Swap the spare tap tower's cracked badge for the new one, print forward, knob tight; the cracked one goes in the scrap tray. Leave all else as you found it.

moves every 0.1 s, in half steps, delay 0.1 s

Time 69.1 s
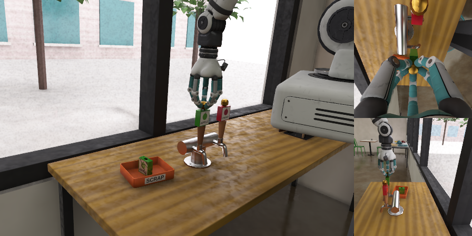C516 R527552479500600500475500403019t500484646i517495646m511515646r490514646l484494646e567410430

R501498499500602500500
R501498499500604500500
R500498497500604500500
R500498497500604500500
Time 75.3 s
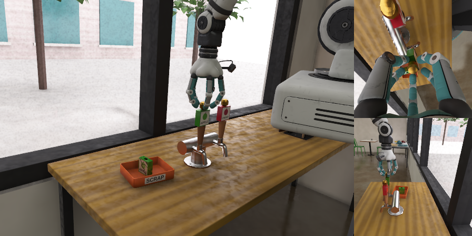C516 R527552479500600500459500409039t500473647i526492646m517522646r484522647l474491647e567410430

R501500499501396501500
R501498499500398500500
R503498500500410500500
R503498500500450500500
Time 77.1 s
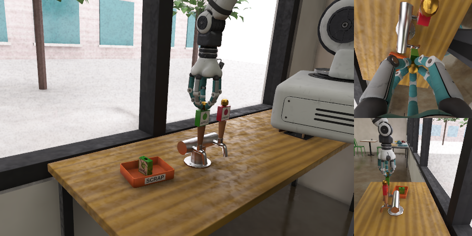C516 R527552479500600500489500401022t500480647i519493648m512515648r489515648l483495648e566410430

R501498499501602501500t500521487i473510480m483477480r519475478l529508478
R503498497500604500500r518476479
R501496499500604500500i474511481m483478481l528507479
R503496497500602500500l528507480
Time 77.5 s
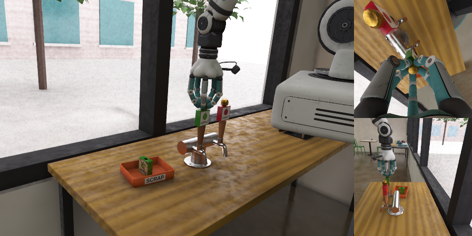C516 R527553479500600500422500438018t500483646i517493646m511514646r490514647l484496646e566410430

R503496497500602500500
R501496499500604500500
R501496499500604500500
R501496499500604500500
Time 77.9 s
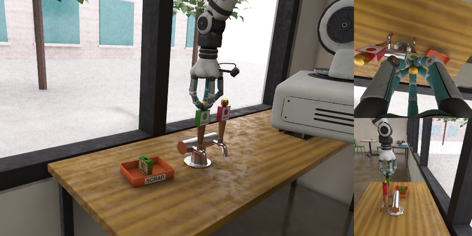C516 R527553479500600500401500512018t500483646i517493646m511514646r490514647l484496646e566410430

R501496499500602500500i475512482l528506480
R501496499500602500500
R501496499501604501500
R501496499501604501500
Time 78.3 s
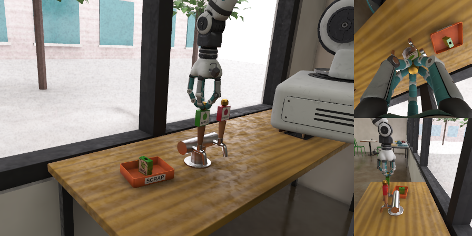C516 R527553479501600500439500579019t500483646i517493646m511514646r489514647l484496646e566410430

R501496499499602501500
R501496499499602501500
R501496499500604500500
R500496500500604500500i475512481l529505480
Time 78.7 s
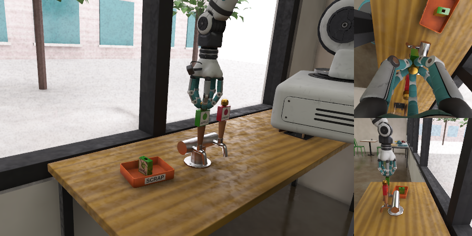C516 R527553479500600500513500599019t500483646i517493646m511514646r489514647l484496646e566410430

R500496500500604500500
R500496500501602501500
R500496500503602500500
R501496499500604500500
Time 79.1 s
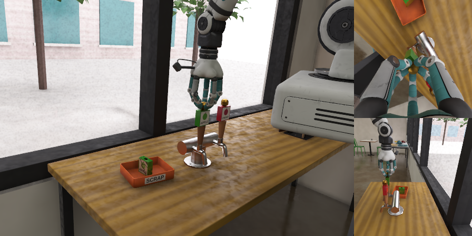C516 R527553479500600500580500560019t500483646i517493646m510514646r489513647l484495646e566410430

R501496499500604500500
R503496500500604500500
R503496500500602500500r519477480
R503496500500602500500
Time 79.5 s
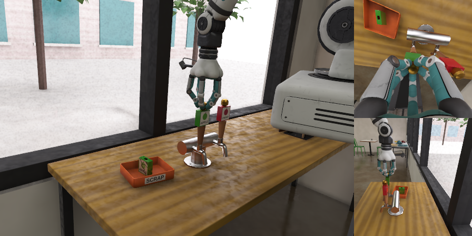C516 R527553479500600500599500485019t500483646i517493646m510514646r489513647l484495646e566410430

R503496500500576500500
R503496500501534501500
hold
hold
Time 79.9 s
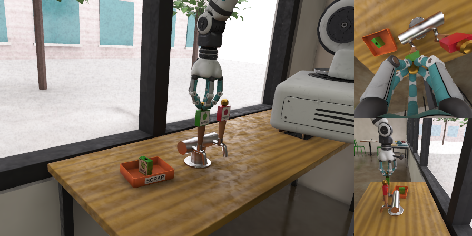C516 R527553479500600500577500436019t500483646i517493646m511514646r489514647l484495646e566410430

Rt500514492i482509488m487484487r514483487l521504487
R503496500500498500500t500504498i494503497m496495497r505495497l507501497
R503496500500496500500t500499500i501500500m501500500r500501500l499500500
R501496499500496500500
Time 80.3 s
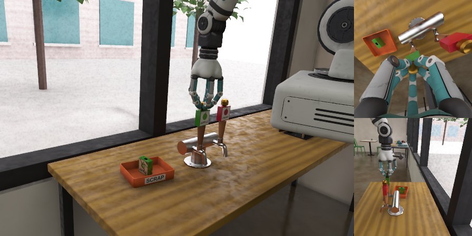C516 R527553479499600500577500437020t500482646i518493646m511515646r489514647l483495647e567410430

R501498499500492500500t500500499m500500499r500500499l500500499
R503498500500482500500t500500499i500500499m500500499r500500499l500500499
R503498500500448500500t500497499i502499499m501502499r499502499l498499499
R501498499500414500500t500492500i507498500m504506500r496507499l492497499
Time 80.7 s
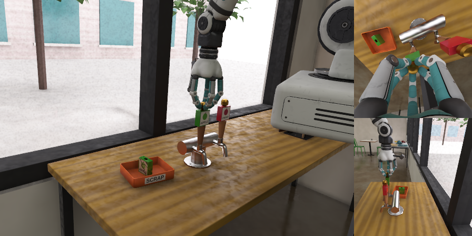C516 R527553479500600500585500447024t500480646i519493646m512516646r487516647l481495647e567410430

R501498499500400500500t500491500i508498500m505507500r495508499l491496499
R503498500500398500500t500495501i505499501m504505501r496506500l493497501
R503498500500398500500r499502501l497499501
R503500500500398500500
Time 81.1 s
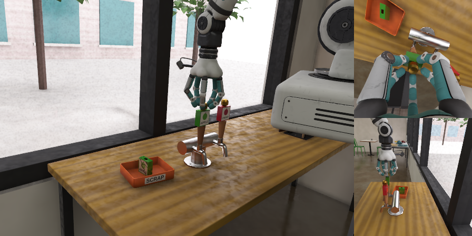C516 R527553479500600500598500520040t500472646i526491646m516522646r483523646l473491646e566410430

R501500499500396500500
R501498499500396500500m500499500
R503498500499398501500
R503498500499398501500
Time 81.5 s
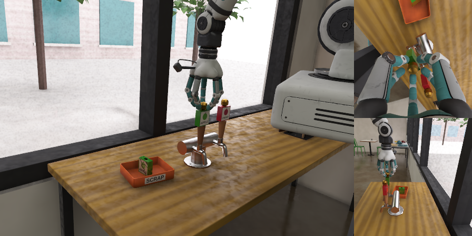C516 R527553479500600500554500584039t500472647i526491647m517523647r484522647l473491647e566410430

R503498500500396500500
R501498499500396500500
R501498499500398500500
R503498500500398500500
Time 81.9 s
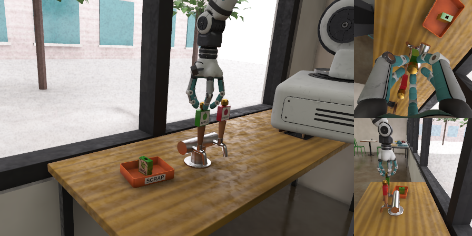C516 R527553479500600500478500598039t500472647i526491647m517522647r484522647l473491647e566410430

R503500500500398500500
R503500500500396500500
R501498499500396500500
R501498499500398500500
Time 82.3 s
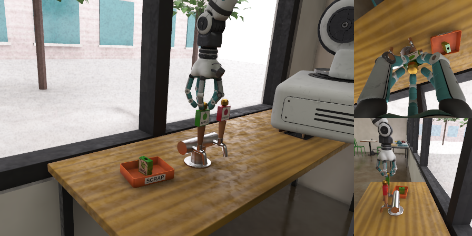C516 R527553479500600500415500553039t500472647i526491647m517522647r484522647l473491647e566410430

R503498500500398500500
R503498500500396500500
R503498500500396500500
R501498499500398500500
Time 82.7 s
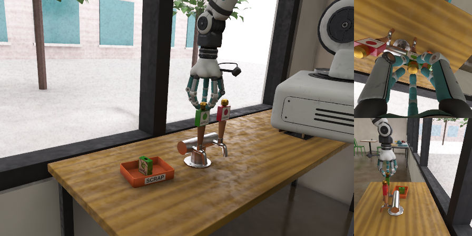C516 R527553479500600500403500476039t500472647i526491647m517522647r484522647l473491647e566410430

R501498499500398500500
R501498499500398500500
R503500500500396500500
R503500500500396500500
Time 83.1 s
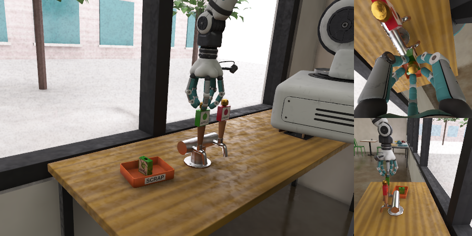C516 R527553479500600500448500414039t500472647i526491647m517522647r484522647l473491647e566410430

R503498500500398500500
R503498500500398500500
R501498499500398500500
R503498497500424500500
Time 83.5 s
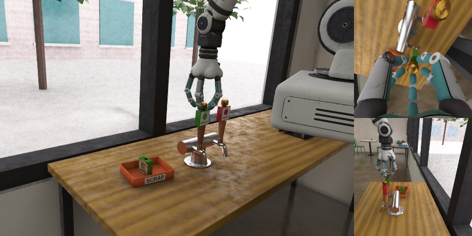C516 R527553479500600500525500403039t500472647i526491647m517522647r484522647l473491647e566410430

R503498500500466500500
R503498500
hold
Rm499500500r501499500
Rt500504500i496502500m497497500r503496500l504501500
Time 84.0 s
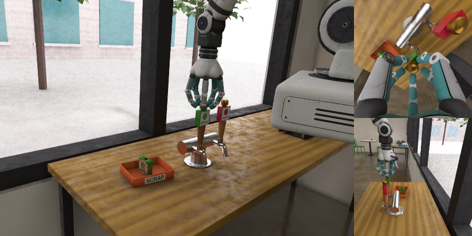C516 R527553479500600500548500412039t500472647i526491647m517522647r484522647l473491647e566410430

R503500500500502500500t500505500i495502500m496496500r504495500l505501500
Rt500505500m497496500r504495500l505502500
R501498499500502500500t500505500i495502500m497495500r504495500l505502500
R501498499500506500500t500505500i495502500m497495500r504495500l505502500
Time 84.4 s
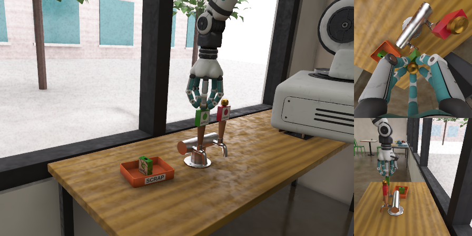C516 R527553479500600500547500412028t500477647i522493647m513518647r487517647l478493647e566410430

R503498500500512500500t500505500i495502500m497495500r504495500l505502500
R503498500500536500500t500501500i495502500m498497500r501498499l506502500
R503500500501574501500t500500499i499500499m499500499l506502499
R503500500501596501500t500507497i492502496m494493495r506491495l507502496
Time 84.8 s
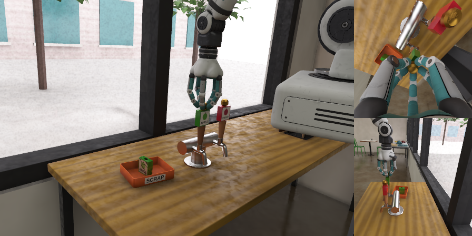C516 R527553479500600500526500403023t500480648i519494648m512516648r489516648l482494648e566410430

R501500499500602500500t500515492i482506489m488483488r513482488l517505489
R501500499500604500500t500522488i472509481m482476481r518474480l526508481
R503498500500604500500t500522486i471510479m482475479r518473478l528509479
R503498500500602500500m482476480l527509481
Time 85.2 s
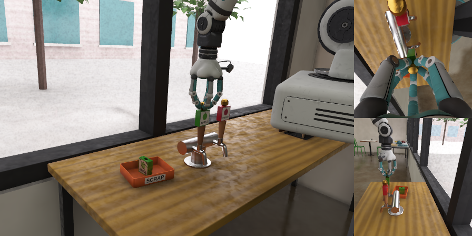C516 R527553479500600500450500413019t500481647i517494646m510514646r491514647l484495646e566410430

R503498500500602500500t500522487i472510480m483476480
R503496497500604500500t500521487
R503496497500604500500
R501498499500604500500
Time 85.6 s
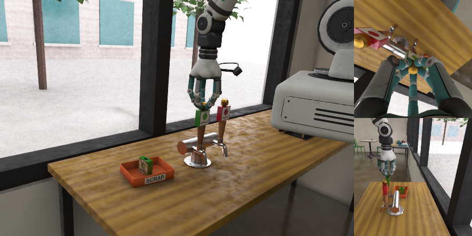C516 R527553479500600500403500475019t500482646i517494646m510514646r491514647l484495646e566410430

R501498499500604500500
R503496497500602500500m484475480l527509480
R501496499500602500500
R501498499500604500500
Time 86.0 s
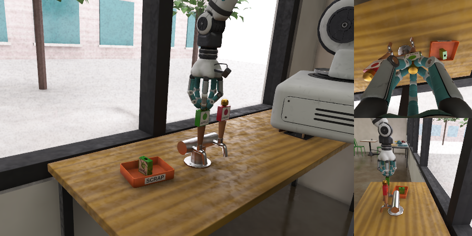C516 R527553479500600500414500551019t500482646i517494646m510514646r491514647l484495646e566410431

R501498499500604500500
R501496499500602500500
R501496499500602500500
R501498499501604501500
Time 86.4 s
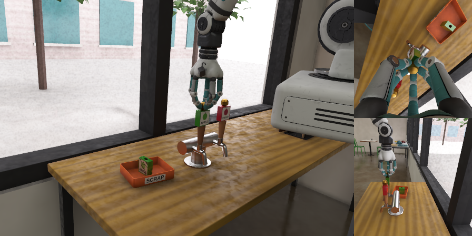C516 R527553479500600500476501597019t500482646i517494646m510514646r491514647l484495646e566410431

R501496499501604501500m485474480l527510480
R501496499500602500500
R501498499500602500500
R501498499500604500500r516473479
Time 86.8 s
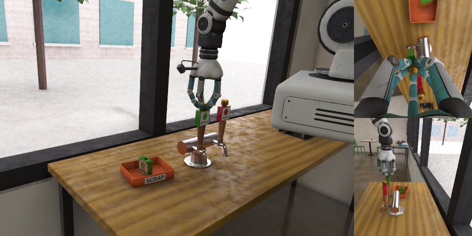C516 R527553479500600500552500585019t500482646i517494646m510514646r491514647l484495646e566410431

R501496499500604500500
R500496500500604500500
R500498500500602500500
R501498499500602500500i473511480r515472479
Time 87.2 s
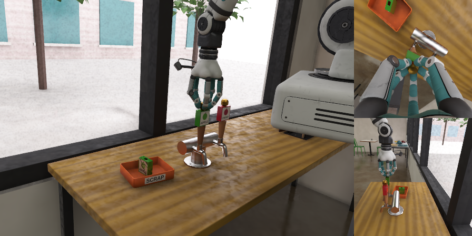C516 R527553479500600500597500522019t500482646i517494646m511514646r491514647l484495646e566410431

R501496499500604500500
R500496500500604500500
R500498500501590501500
R501496499501550501500
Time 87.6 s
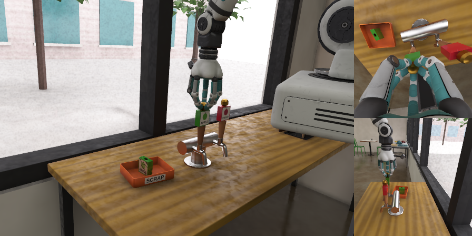C516 R527553479500600499585500447019t500482646i517494646m510514646r491514647l484495646e566410431

hold
R501496501500502500500
hold
hold
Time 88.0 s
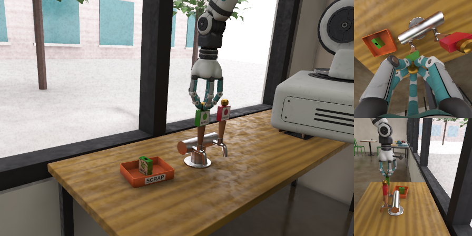C516 R527553479500600500577500436019t500482646i517494646m510514646r491514647l484495646e566410431

R501496499500498500500t500514492i481508488m490482488r511481487l519506488
Rt500503499i495502498m497496498r503495498l505502498
R503498500500498500500t500499500i500499500m500501500r500501500l499500500
R503498500500496500500
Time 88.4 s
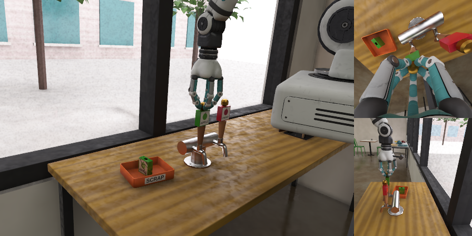C516 R527553479500600500577500437021t500481647i518494647m511515647r490515648l483494647e566410431

R501498499500492500500t500499499i500500499m500500499r500500499l500500499
R501498499500482500500i501500499m501500499r500500499l500500499
R503498500500448500500t500497499i503499499m502502499r498502499l497499499
R503498500500414500500t500493500i507497499m505506499r494508499l492498499
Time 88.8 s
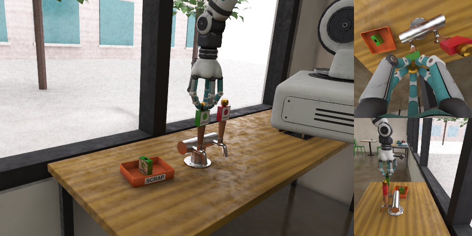C516 R527553479500600500585500447024t500479646i520494647m511517647r489516647l482494646e566410430

R503498500500400500500i507497500m506507500l490497500
R501500499499398501500m504504501r496505500l494498501
R501500499499398501500i502500501
R503498500500396500500
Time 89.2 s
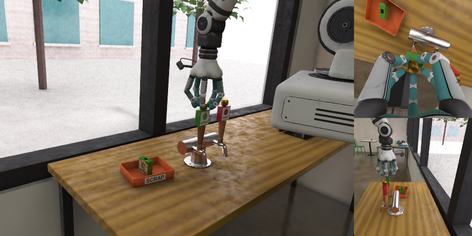C516 R527553479500600500598500520040t500472646i526491646m517523647r484523647l473491646e566410431

R503498500500396500500l501500500
R501498499500398500500m499500500
R503498500499398501500r500499500
R503498500499396501500
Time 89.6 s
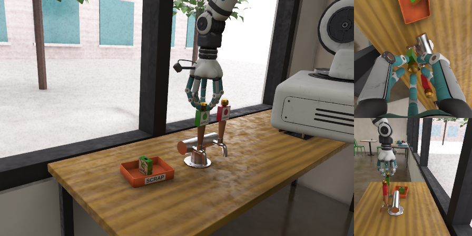C516 R527553479500600500554500584040t500472646i526492647m516523647r484523647l474491647e566410430

R503500500500396500500
R501500499500398500500
R501498499500398500500
R503498500500396500500
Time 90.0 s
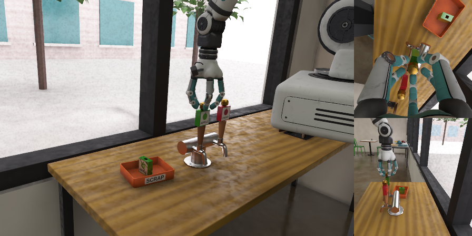C516 R527553479500600500478500598039t500472646i526492647m516523647r484522647l474491647e566410431

R503498500500396500500
R503498500500398500500
R501498499500398500500
R501498499499398501500
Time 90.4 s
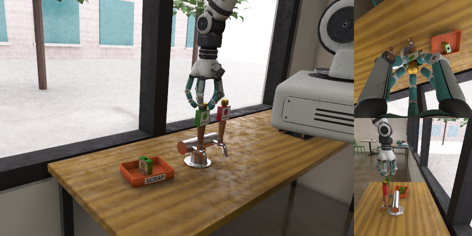C516 R527553479500600500415500553039t500472646i526492647m516523647r484522647l474491647e566410430

R503498500500396500500
R503500500500396500500
R501500499500398500500
R501498499500406500500
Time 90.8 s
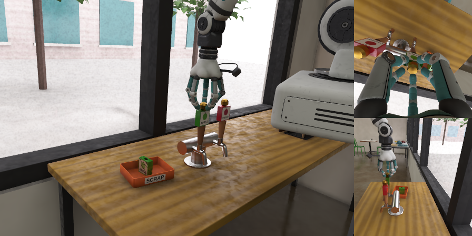C516 R527553479500600500403500477039t500472646i526492647m516523647r484522647l474491647e566410431

R503498500500440500500
R503498500
hold
hold
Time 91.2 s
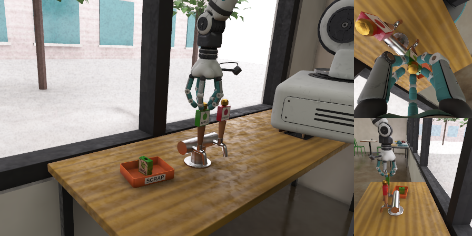C516 R527553479500600500417500444039t500472646i526492647m516523647r484522647l474491647e566410431

Rt500503500i496501500m498496500r502497500l503501500
R501498499500502500500t500504500i495501500m497495500r503496500l505502500
Rt500504500i494502500r503496500
R503498500500504500500t500504501i494502500m496495500r503496500l505502500
R503498500500508500500t500504501i494502500m496495500r503496500l505502500
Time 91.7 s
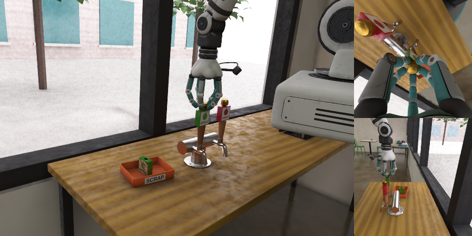C516 R527553479500600500417500445030t500476646i521493647m513518647r487518647l478493647e566410430

R503500500500514500500t500505500i494502500m496495500r503496500l505502500
R503500500500536500500t500506499i499500499m496495499r503496499l505502499
R503498500500558500500t500506500m499499499r500499500l501500500
R501500499501566501500t500505497i491503495m495493495r504494496l508502496
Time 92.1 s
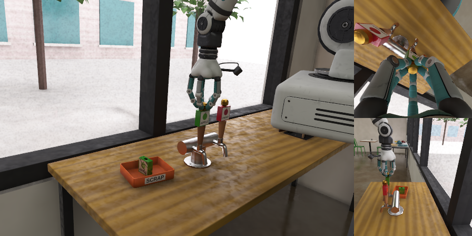C516 R527553479500600500407500463022t500481647i519494648m511515648r489516647l481495647e566410431

R501500499501566501500t500512493i479507489m488483488r511485489l519505489
R501498499500566500500t500519487i471510481m482476480r517477481l528508481
R503498500500566500500t500521487i470510480m481475479r518476480l530508479
R503498500500566500500t500520487i471509480
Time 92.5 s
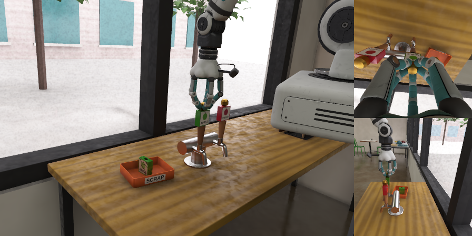C516 R527553479500600500401500514019t500482646i517495646m510513646r489514646l482495646e566410430

R503496500500568500500i471508480
R503496500500568500500
R503496500500566500500
R503496500500566500500
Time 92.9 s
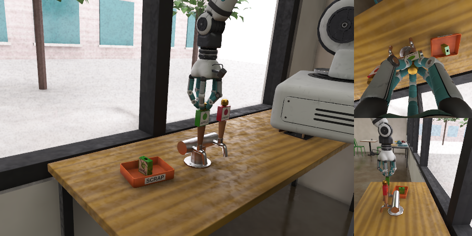C516 R527553479500600500421500561018t500483646i516496646m510513646r489514646l482496646e566410431

R503496500500566500500
R503496500500566500500
R504496499500566500500
R504496499500566500500
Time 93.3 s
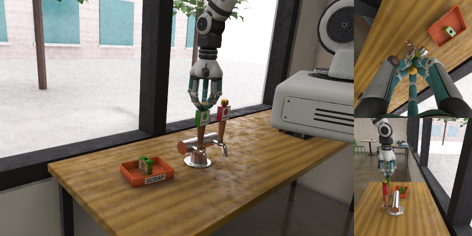C516 R527553479500600500461500592018t500483646i516496646m510513646r489514646l482496646e566410431

R503496497500566500500
R503496497500566500500
R503496497500562500500i471507481r518478481l530506480
R503496497500548500500m480477480
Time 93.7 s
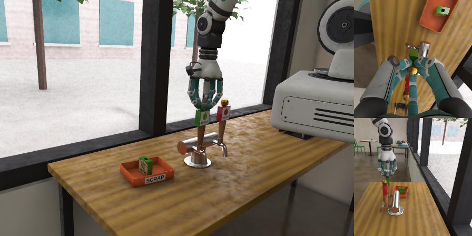C516 R527553479500600500510500599018t500483646i516495646m510513646r490514646l482496646e566410431

R503496497500532500500
R503496497500524500500
R503496497500520500500
R503496497500520500500
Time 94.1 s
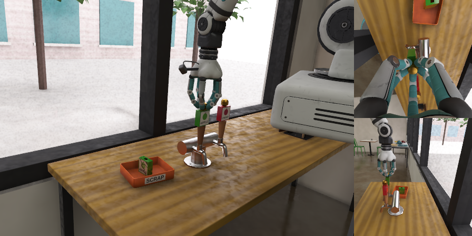C516 R527553479500600500535500594018t500483646i517495647m510513647r490514646l482496646e566410431

R503496497500524500500
R503496497500540500500
R501496499499558499500
R501496499499566499500
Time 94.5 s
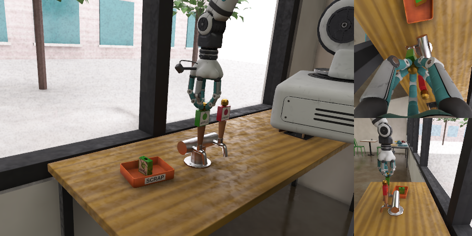C516 R527553479500600500558500581018t500483646i517495647m510513647r490514646l482496646e566410430

R503496497500566500500i471507480m479477479l530505480
R503496497500566500500
R501496499500566500500m478478479l530503480
R501496499500568500500
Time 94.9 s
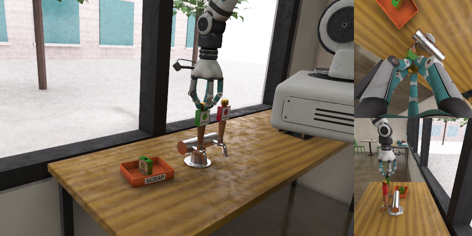C516 R527553479500600500590500543018t500482646i516493647m512512647r492515646l482497646e566410431

R501496499500564500500i472511480m476480479r514476482l530500480
R501496499500548500500
R501496499500532500500i473514480m472482478r510474482l531498480
R501496499500526500500
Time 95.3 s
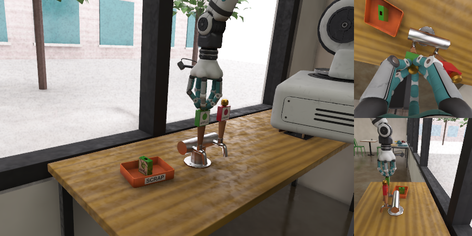C516 R527553479500600500600500503019t500482646i515491647m514510647r495517646l483497646e566410431

R503498500500490500500i474515480m471483478r509472481
R503498497i476516481m470484478r508472481l530499480
hold
Ri476516482r509471481l530504480
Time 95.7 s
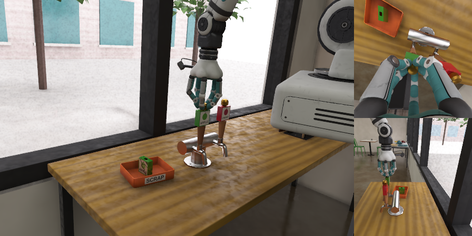C516 R527553479500600501600500506019t500482646i514492646m513511646r493517646l484493646e566410431

hold
R503498497500514500500
R503498497500536500500
R504498496500552500500t501520488i478517482m471483478r508470480l529505480
